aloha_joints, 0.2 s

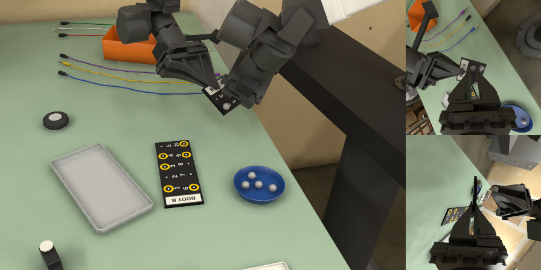R joints 12 48 68 61 30 -6, 447 -69 98, -16 85 -50, -26 46 85, 5. L joints 31 27 91 37 64 85, 402 -39 124, 10 -57 -82, -72 52 -46, 12. Camera 777 644 563, -32 -73 -60, -93 38 3
[0.544, 0.465, 1.595, 0.643, 1.122, 1.487, 0.17, 0.211, 0.833, 1.193, 1.065, 0.528, -0.112, 0.07]

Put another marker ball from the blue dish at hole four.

[0.553, 0.487, 1.586, 0.643, 1.121, 1.525, 0.12, 0.211, 0.833, 1.193, 1.065, 0.528, -0.112, 0.00]
